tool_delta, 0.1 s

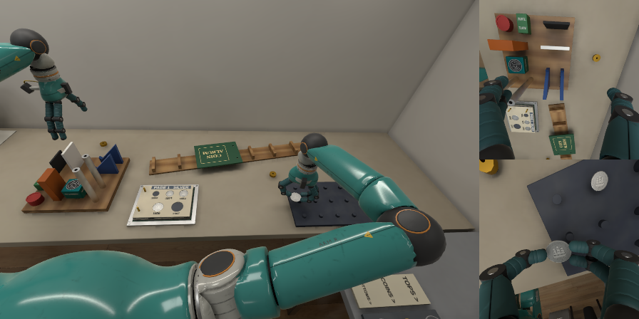R 234 605 462, 2 100 0, 97 -2 -24, 30, tips 0 -25 130, 12 21 131, -12 22 131. L -529 433 608, 0 100 -1, -6 0 100, 126, tips 0 83 140, 12 -82 142, -12 -82 142. Base. Camera 651, 4 68 73, 100 -6 0

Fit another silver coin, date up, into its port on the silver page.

R482449499501500500485t500504498i500495498m500495498 L500500500500500500499t500500500i500500500m500500500 B500500500
